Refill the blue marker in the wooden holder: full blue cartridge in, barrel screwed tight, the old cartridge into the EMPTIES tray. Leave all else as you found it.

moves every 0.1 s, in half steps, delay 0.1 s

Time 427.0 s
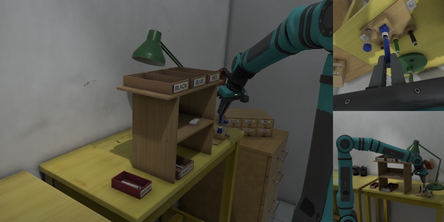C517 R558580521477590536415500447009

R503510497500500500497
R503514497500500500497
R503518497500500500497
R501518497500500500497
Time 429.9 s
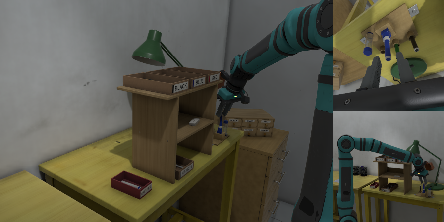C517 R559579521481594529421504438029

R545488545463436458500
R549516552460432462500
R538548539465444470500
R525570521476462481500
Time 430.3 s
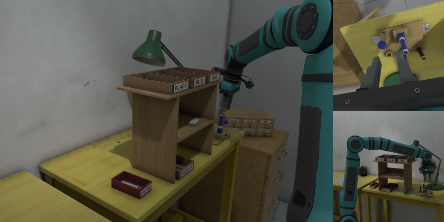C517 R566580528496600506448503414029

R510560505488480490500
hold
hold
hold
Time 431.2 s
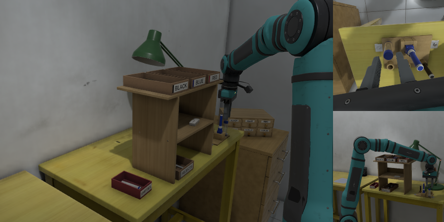C517 R567590529500600500456500410029

R500550500
R499530498500500500500
hold
hold
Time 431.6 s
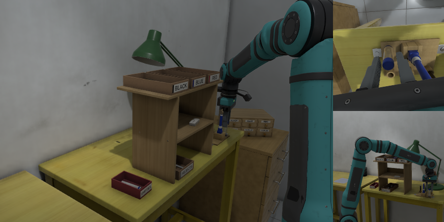C517 R567598529500600500456500410029

hold
hold
R502498499500500500484
hold
hold
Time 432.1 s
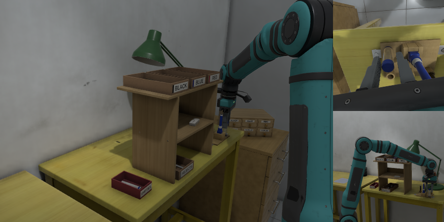C517 R567598529500600500456500410018

hold
R499488498
R499470498500500500493
R499442498500496500504
R499412498500492500500
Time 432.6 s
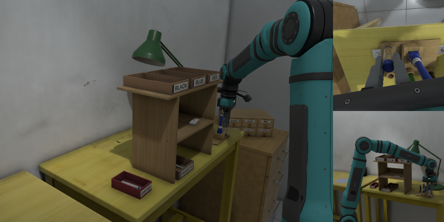C517 R567596529500600500456500410018

R499388498500480500500
R499370498500466500500
R491372488500450500500
R474388469500438500500
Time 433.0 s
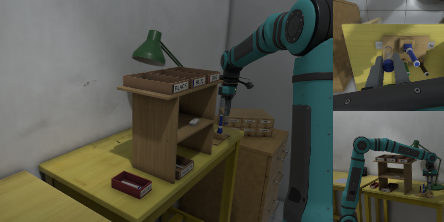C517 R567579529500600500467500405018

R457426454500434500500
R450470446500440500500
R459502453500454500500
R474512471
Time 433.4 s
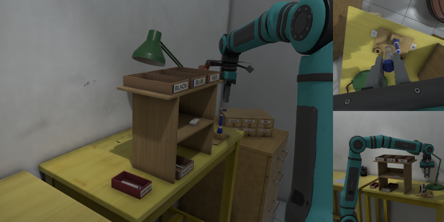C517 R561568522500600500501500400018

hold
hold
hold
hold
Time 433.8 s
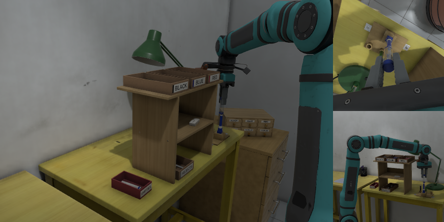C517 R558569520500600500509500400018

R502504495
R504514494
R504536494500494500500
R502558495500486500500
R501568497500476500500
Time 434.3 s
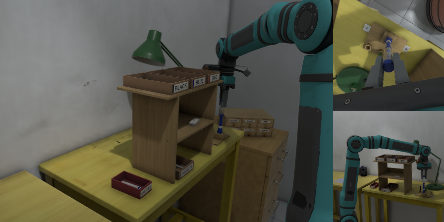C517 R559574519500600500512500401018

R499564498500470500500
R499550498500476500500
R499536498500494500500
R501520497500542500500
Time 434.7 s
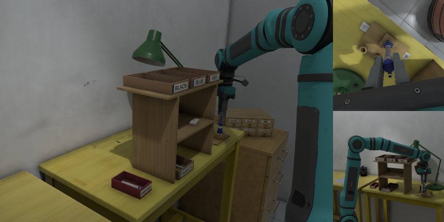C517 R559583520500600500524500403018

R501508497500590500500
R501502497500626500500
R499502498500642500500
R499502498500650500500
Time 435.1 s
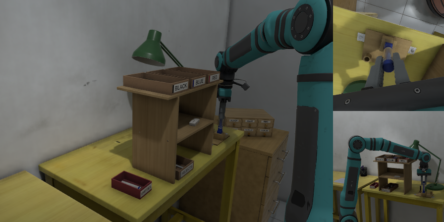C517 R559584519500600500478500402018

R499502498500652500500
R501500497499652498500
R501500497499652498500
R501502497499652498500
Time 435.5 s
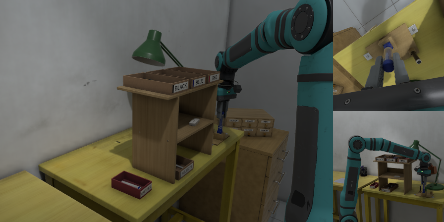C517 R559584519499600500409499460018

R501502497499652498500
R501502497499652498500
R501500497499652498500
R501500497497652499500
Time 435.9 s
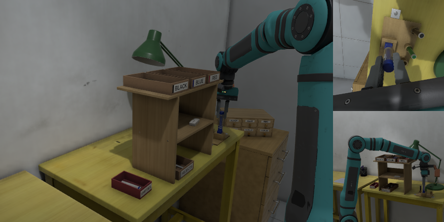C517 R559585519499600501409499541018

R501500497497654499500
R501500497497654499500
R501500497497652499500
R501500497497652499500
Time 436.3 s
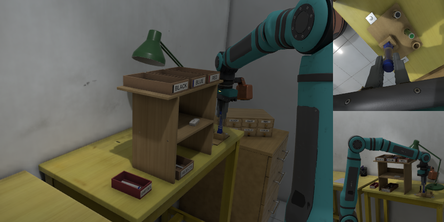C517 R559585520499600501470499595018

R501500497497652499500
R501500497497652499500
R501498497497652499500
R501498497496652501500
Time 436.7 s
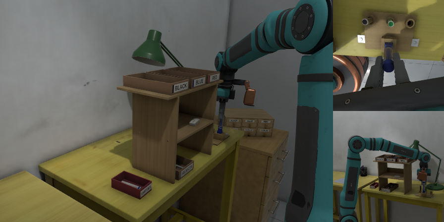C517 R559585520500600501550499587018

R501498497498646501500
R501498497498606501500
R500498496498560501500
hold
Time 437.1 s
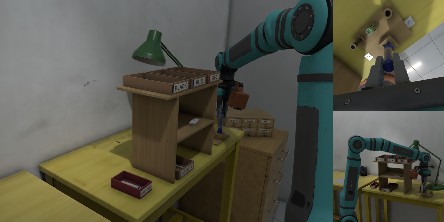C517 R559585520500600501592500539018

hold
hold
hold
R501498497497454499510
